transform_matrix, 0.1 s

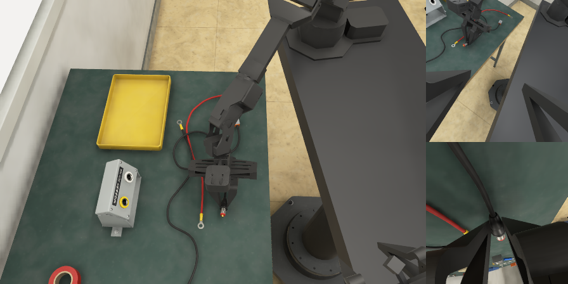R 424 25 29, 5 57 -82, -97 21 8, 15. L 241 217 257, 15 -67 -73, -97 -22 0, 66. Camera 465 285 786, -4 -49 -87, -99 12 -2
right matrix: -0.218 -0.975 0.054 0.424 -0.792 0.209 0.573 0.025 -0.570 0.082 -0.817 0.029; gripper: 0.015
left matrix: 0.165 -0.975 0.151 0.241 -0.709 -0.224 -0.668 0.217 0.685 0.003 -0.728 0.257; gripper: 0.066

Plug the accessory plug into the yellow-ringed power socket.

right matrix: -0.424 -0.899 0.105 0.435 -0.681 0.394 0.617 0.023 -0.596 0.190 -0.780 0.045; gripper: 0.005
left matrix: 0.165 -0.975 0.152 0.241 -0.710 -0.224 -0.668 0.217 0.685 0.002 -0.729 0.257
